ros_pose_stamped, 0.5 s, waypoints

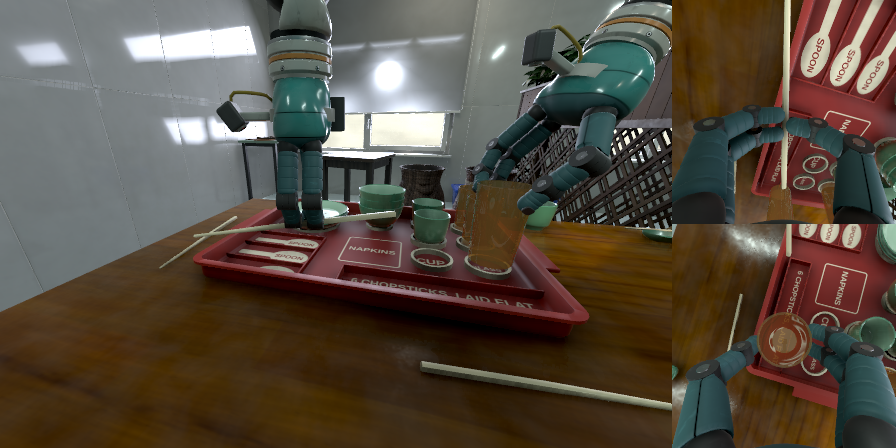R 466 -193 890, -3 50 -87, 100 6 0, 47, tips 0 -32 145, 12 32 146, -12 30 146. L 469 31 851, 0 -1 -100, 100 -3 0, 1, tips 0 11 129, 12 -7 130, -12 -7 130. Base. Head 0 21. Camera 190 0 955, 94 0 -35, 0 -100 0
right_pose: {position: {x: 0.4660, y: -0.1928, z: 0.8899}, orientation: {x: -0.664, y: -0.702, z: -0.176, w: 0.189}}
right_gripper: {position: 0.0466}
right_thumb: {thumb_x: 0.0000, thumb_y: -0.0324, thumb_z: 0.1451}
right_index: {index_x: 0.0115, index_y: 0.0324, index_z: 0.1464}
right_middle: {middle_x: -0.0115, middle_y: 0.0303, middle_z: 0.1461}
left_pose: {position: {x: 0.4689, y: 0.0310, z: 0.8509}, orientation: {x: 0.719, y: 0.695, z: -0.004, w: 0.004}}
left_gripper: {position: 0.0009}
left_thumb: {thumb_x: 0.0000, thumb_y: 0.0107, thumb_z: 0.1294}
left_index: {index_x: 0.0115, index_y: -0.0074, index_z: 0.1296}
left_middle: {middle_x: -0.0115, middle_y: -0.0072, middle_z: 0.1304}
base: {forward: 0.0000, left: 0.0000, turn_left: 0.000}
head: {pan: -0.002, tilt: 0.359}

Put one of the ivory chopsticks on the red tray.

right_pose: {position: {x: 0.4657, y: -0.1923, z: 0.8903}, orientation: {x: -0.664, y: -0.702, z: -0.176, w: 0.190}}
right_gripper: {position: 0.0315}
right_thumb: {thumb_x: 0.0000, thumb_y: -0.0158, thumb_z: 0.1411}
right_index: {index_x: 0.0115, index_y: 0.0179, index_z: 0.1434}
right_middle: {middle_x: -0.0115, middle_y: 0.0178, middle_z: 0.1432}
left_pose: {position: {x: 0.4714, y: 0.0151, z: 0.8426}, orientation: {x: 0.710, y: 0.704, z: -0.004, w: 0.004}}
left_gripper: {position: 0.0000}
left_thumb: {thumb_x: 0.0000, thumb_y: 0.0083, thumb_z: 0.1275}
left_index: {index_x: 0.0115, index_y: -0.0065, index_z: 0.1291}
left_middle: {middle_x: -0.0115, middle_y: -0.0049, middle_z: 0.1296}
base: {forward: -0.0001, left: -0.0001, turn_left: 0.000}
head: {pan: -0.003, tilt: 0.359}
